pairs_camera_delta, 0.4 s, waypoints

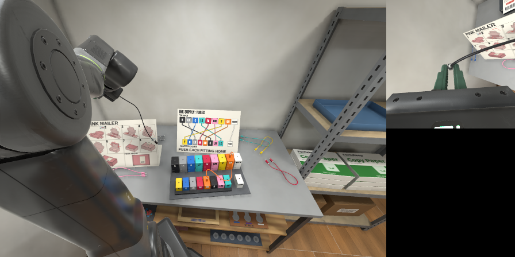R -383 -132 578, -77 18 61, 60 52 61, 11. Base. Head -38 39. Camera 791, 0 -78 -62

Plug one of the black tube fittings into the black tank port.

position x=+10 y=-56 z=-39 rotation rx=+11.5 ry=+0.7 rz=-3.3 grip=-11 | base forward=+0 left=+0 turn_left=+0.0
